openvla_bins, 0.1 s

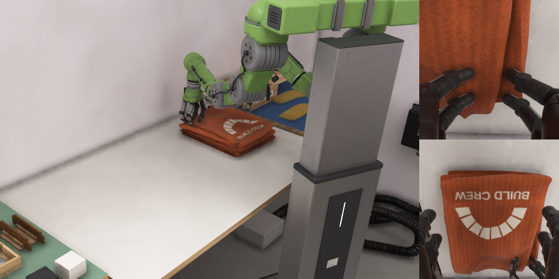R 185 -159 2115, -10 88 47, -61 32 -72, 126, tips 18 -74 146, 18 74 147, -18 74 146, -18 -74 147. L -74 -85 2213, -6 90 44, -61 32 -72, 36, tips 19 26 147, 18 -26 147, -18 -26 147, -18 26 147. Base. Camera 1776, 6 -89 -44

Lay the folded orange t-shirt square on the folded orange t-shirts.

128 128 128 128 128 128 255 128 128 128 128 128 128 128 128 128 128 128 128 128 129 128 128 128 128 73 128 128 128 128 128 128 128 128 128 128 128 128 128 128 128
